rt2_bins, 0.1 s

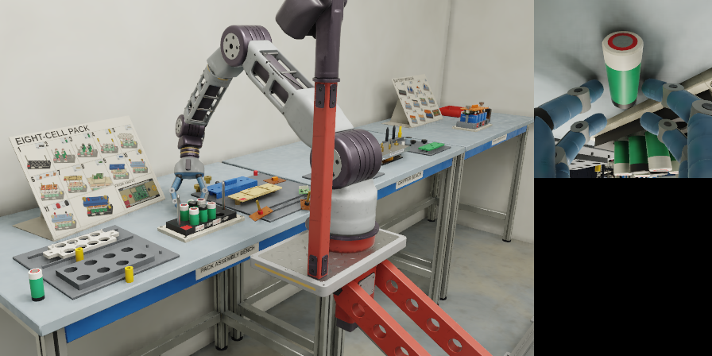R 799 25 886, -35 34 -87, -71 -71 0, 35, tips 19 -25 147, 18 26 147, -18 25 146, -18 -25 147. Base. Camera -374 989 1430, 64 -72 -29, -75 -67 1

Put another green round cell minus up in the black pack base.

0 127 129 128 127 126 128 201 128 131 128 128 126 128 128 125 128 128 130 128 128 128 128
